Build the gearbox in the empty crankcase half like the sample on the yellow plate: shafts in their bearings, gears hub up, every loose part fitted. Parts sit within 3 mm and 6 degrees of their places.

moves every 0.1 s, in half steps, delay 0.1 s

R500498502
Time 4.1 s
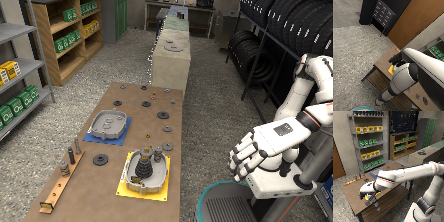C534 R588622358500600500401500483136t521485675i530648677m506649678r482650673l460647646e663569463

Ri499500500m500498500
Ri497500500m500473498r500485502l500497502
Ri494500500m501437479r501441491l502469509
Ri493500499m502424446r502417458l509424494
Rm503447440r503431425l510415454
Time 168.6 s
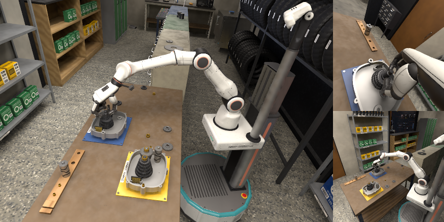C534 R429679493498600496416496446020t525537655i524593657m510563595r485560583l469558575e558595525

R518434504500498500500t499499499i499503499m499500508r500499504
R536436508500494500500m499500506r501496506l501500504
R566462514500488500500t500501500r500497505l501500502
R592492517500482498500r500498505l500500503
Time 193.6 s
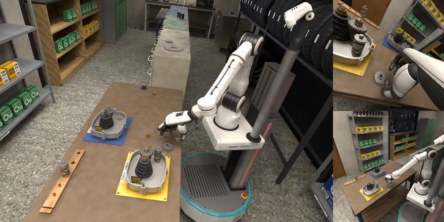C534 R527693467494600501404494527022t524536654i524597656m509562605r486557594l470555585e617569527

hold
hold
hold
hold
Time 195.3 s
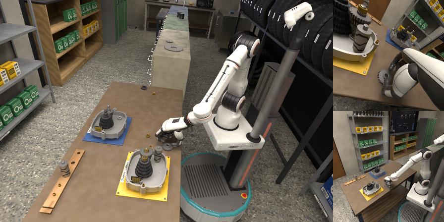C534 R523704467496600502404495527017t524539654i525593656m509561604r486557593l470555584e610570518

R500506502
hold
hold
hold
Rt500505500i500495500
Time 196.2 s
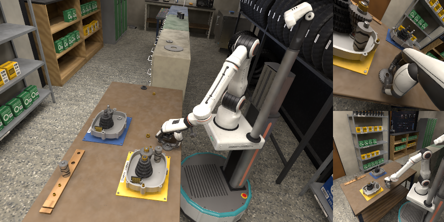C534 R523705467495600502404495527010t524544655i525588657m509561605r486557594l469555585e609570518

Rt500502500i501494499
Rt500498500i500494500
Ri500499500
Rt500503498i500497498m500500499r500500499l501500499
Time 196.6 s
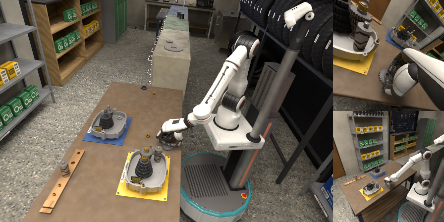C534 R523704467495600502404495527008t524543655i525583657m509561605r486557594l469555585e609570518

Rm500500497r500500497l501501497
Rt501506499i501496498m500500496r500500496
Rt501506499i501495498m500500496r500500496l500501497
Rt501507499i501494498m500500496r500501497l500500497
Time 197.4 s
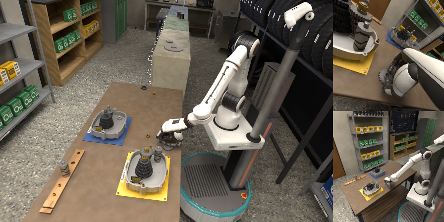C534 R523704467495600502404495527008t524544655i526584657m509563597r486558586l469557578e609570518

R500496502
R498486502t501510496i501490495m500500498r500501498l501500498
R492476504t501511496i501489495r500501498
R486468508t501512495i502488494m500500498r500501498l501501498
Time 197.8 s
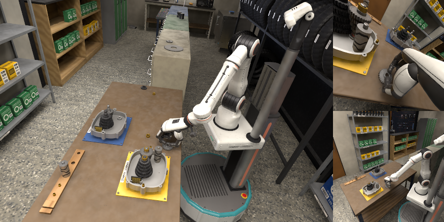C534 R522702467495600502404495527008t524544655i525584657m509563594r486559584l469557576e610570519

R476464512
R468462516t501514494i502488493m500500498r500501498l500501499
R460460520
R452456522i502486493m500501498r499501498l500500498
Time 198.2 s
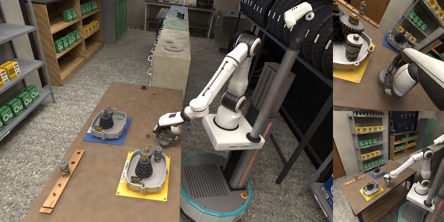C534 R515694470496600502404495527007t524545655i525584657m509563592r486560582l469559575e612569522

R444454526t502515493m500501498r499501498
R436452530
R428450534
R422450536
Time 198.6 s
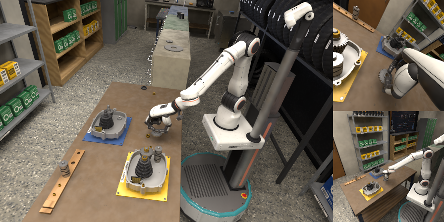C534 R501684476496600501404496527008t524545655i525583658m509564590r485561581l469559573e611569523

R416448538
R414450540
R410452541
R408454543
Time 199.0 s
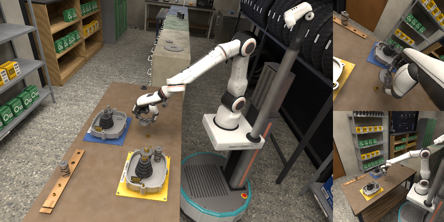C534 R481674485496600501404496526008t524545655i525583658m509564590r485561581l469559573e604571522

R410458543
R408460543500502502500
R406462543i503485492m500500499r500501498l500501499
R406466543
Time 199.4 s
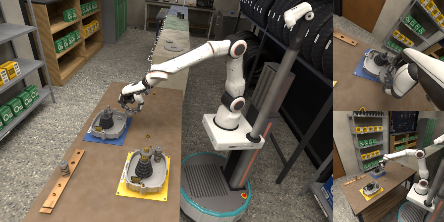C534 R460666494497600501404497527008t524545655i525583658m509564590r485561580l469559573e591574521

R406474543
R404482543
R408494541
R422506534
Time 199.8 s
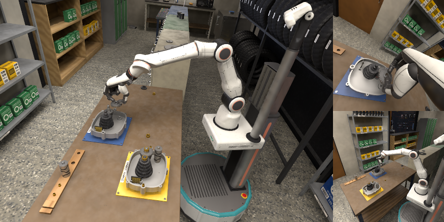C534 R439663504497600501404497527008t524544655i525583658m509564589r486561579l468560572e575582520

R448510524500500504500
R476504512
hold
hold
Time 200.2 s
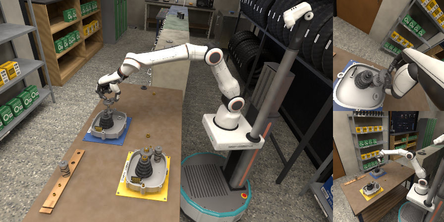C534 R432664507496600501404496527008t524544655i525583658m509564589r486561579l468560572e569585521

hold
hold
hold
hold
hold
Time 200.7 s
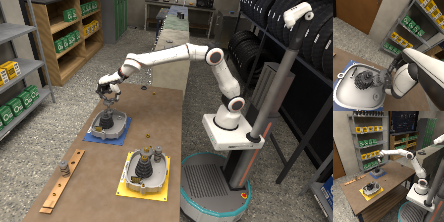C534 R432664507495600502404495527008t524544655i525583658m509564589r486561579l468560572e570585521

R504496500
hold
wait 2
R500504498
R500514496
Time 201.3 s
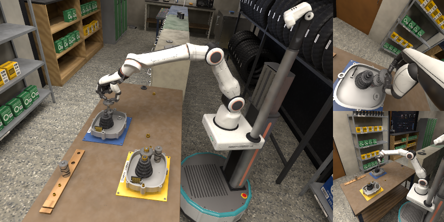C534 R432664507495600502404495527008t524544655i525583658m509564589r486561579l468560572e570585521

R500518498
R502516502
R502518502
R502522502
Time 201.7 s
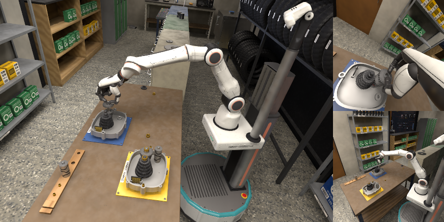C534 R432669506495600502404495527008t524544655i525583658m509564589r486561579l468560572e569586520

R502524500
R502522500
R502518500
R502516502
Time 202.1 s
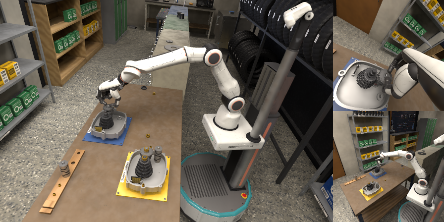C534 R432674506495600502404495527008t524544655i525583658m509564589r486561579l468560572e568587520

hold
hold
hold
Rt501512495i502489494
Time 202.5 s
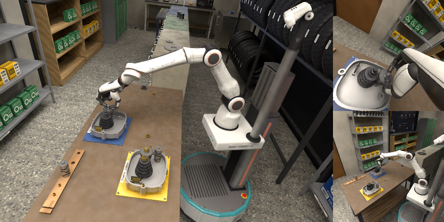C534 R431676506495600501404495527008t524544655i525583658m509564589r486561579l468560572e567587520

Rt501504498i501496498
R502496500t500499500i500501500
R502492500t500498500
R502484502t500497500i500503500
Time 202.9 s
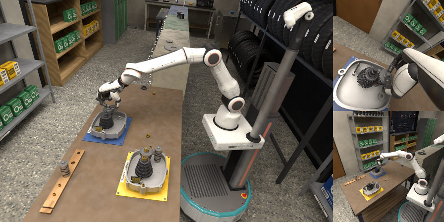C534 R431676506495600501404495527009t524544655i525584658m509564589r486561579l468560572e567587520

R504476504t500496500i499506500m500499503r500499502l500499502
R506466510t499492499i498511499m500499508r500498506l501498505
R508460520i498510499m500499508r501495507l502496506
R516472542t500497500m500500509r500498508l501499505
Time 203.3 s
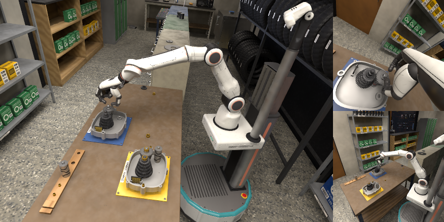C534 R432669508495600501404495527021t524536654i524594657m509563596r486558585l469557577e570585521

R524490566m500499508l500500505
R530504584r500500506l500500504
R535510592t500501500m500500503r500500503
R537514598500500498500m500500502r500500503l501500502
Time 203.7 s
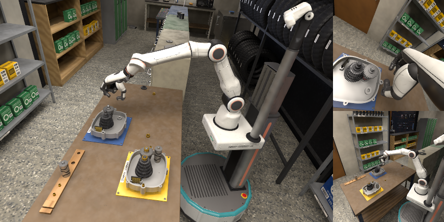C534 R438669525495600501404495527022t524536655i524597657m509562604r486557592l469556582e576581527

R537516596r500500502l501500502
R537518596
R537520598l500499501
R535520596500500500500l500499501
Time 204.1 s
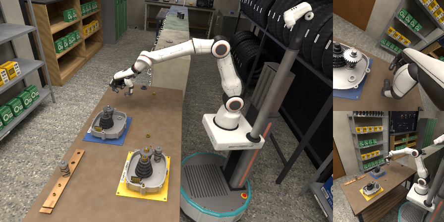C534 R446673547495600501404495527021t524537655i524597657m509562606r486557594l470556584e581578534

R535522596
R535520596
R537522596
R537524596
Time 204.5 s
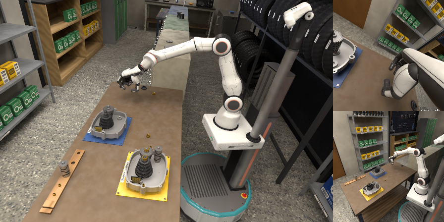C534 R453678568495600501404495527021t524537655i524597657m509562606r486557594l469555585e584577540

R537524596
R535522594500500500500
R537524596
R537524596
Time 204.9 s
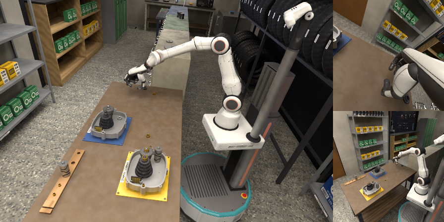C534 R461684589495600501404495527021t524537655i524597657m509562606r486557594l469555585e584578546

R535522596
R535520594
R537522594
R535520596
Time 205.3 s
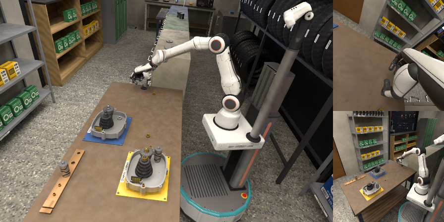C534 R469689611495600501404495527021t524537655i524597657m509562606r486557594l469555585e583580555

R533518592
R532516584
R526512568
R514504538
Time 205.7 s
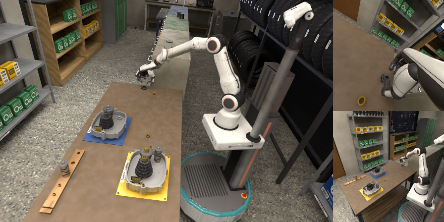C534 R475693629495600501404495527021t524537655i524597657m509562606r486557594l469555585e582584563

R508500512
hold
hold
hold
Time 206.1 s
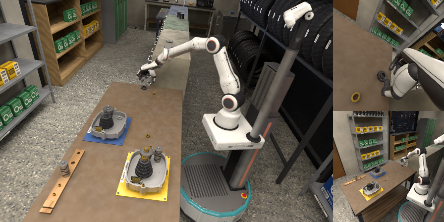C534 R476694631495600501404495527021t524537655i524597657m509562606r486557594l469555585e582585564

hold
hold
R500498498
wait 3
R492508502
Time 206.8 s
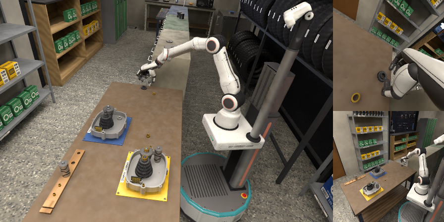C534 R476694631496600501404495527021t524537655i524597657m509562606r486557594l469555585e582585564

R482520506
R482528506
R490530502
R496526500
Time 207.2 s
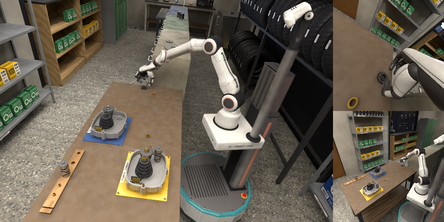C534 R472700633496600501404496527021t524537655i524597657m509562606r486557594l469555585e578588567

R500524498
R502518498
R504514498
R502506500
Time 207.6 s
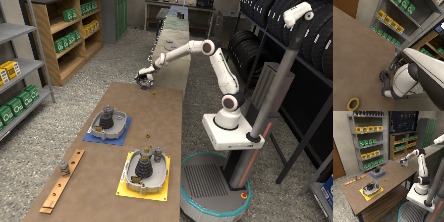C534 R472704632496600501404496527021t524537655i524597657m509562606r486557594l469555585e577590568

R502500500
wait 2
Rt500503500i500497500
Rt501505500i501495500
Ri501495500
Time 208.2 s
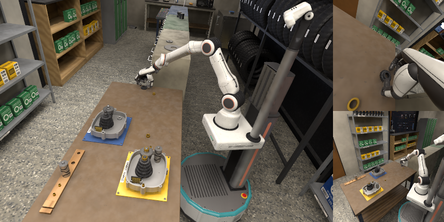C534 R472705633496600501404495527019t524538655i524595657m509562606r486557594l469555585e577590568

Rt500503500i501495500
Ri501495500
Rt499496500i500495500
Ri500495500
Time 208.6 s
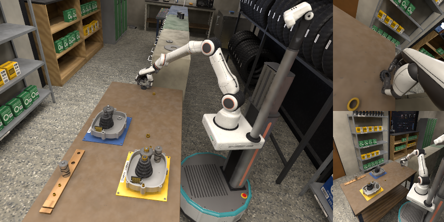C534 R472705633496600502404495527012t524542655i525589657m509562606r486557594l469555585e577590568

Ri500495500
Ri501494500
Rt501505499i500498499m500500499r500500499
Rt501508499i500498498m500500497r500500497l501501498
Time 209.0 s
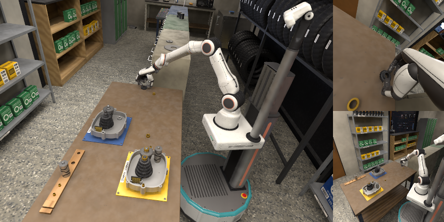C534 R472705633496600502404495527013t524538655i526583657m509562606r486557594l469555585e577590568

Rt501509498i500497498m500500496r500500496l501501497
Rm500500496r500501496l501501497
Ri501494497m500500496r500501497l500500497
Rt500507498i501493497r500501497l500500497
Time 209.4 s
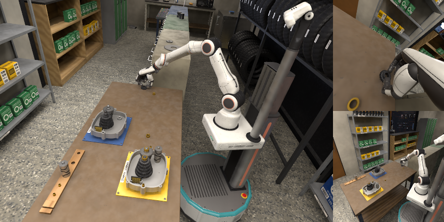C534 R472704633496600502404495527010t524541655i525584657m509562601r486558590l470556581e577590568

Rm500500497
Rt500508497i501492496r499501498l500501498
R500498498t501509497m500501497r499501498
R500488494i502491496r500501498l500501498
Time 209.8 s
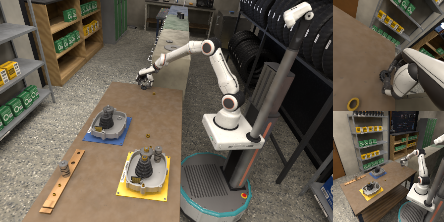C534 R472704633496600501404495527010t524541655i525584657m509562597r486559586l469557578e577590568

R498476486
R496464474t501511496i502490495m500500498r500500498l501500498
R492462462
R488460446t501512495i502489494m500500498r500501498
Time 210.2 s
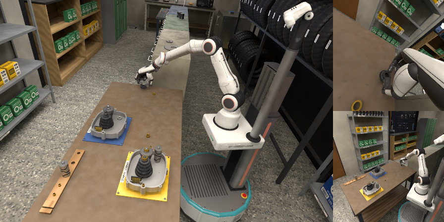C534 R471698628495600502404495527011t524542656i525584657m510563594r486559584l470557576e579587564

R484460434i502488494m500500498r500501498l500501499
R480456424
R478456414t501514494i502487493m500501498r499501498l500501498
R475456408
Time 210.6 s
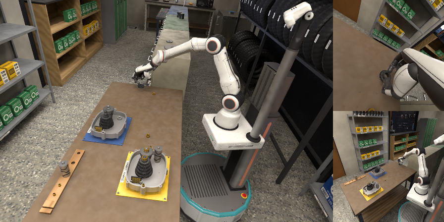C534 R466690611495600502404495527011t524542655i525584657m510563592r486560582l469558575e581582555

R475458406
R475460404t501515493i503486492m500500498r500501498l500500499
R475460402
R473462404
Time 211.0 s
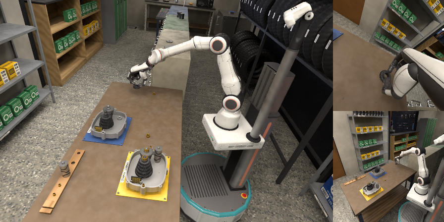C534 R460681590495600502404495527011t524542655i525584657m510564590r486561580l468559573e584578546

R473464404
R473466404
R473466404
R473468402
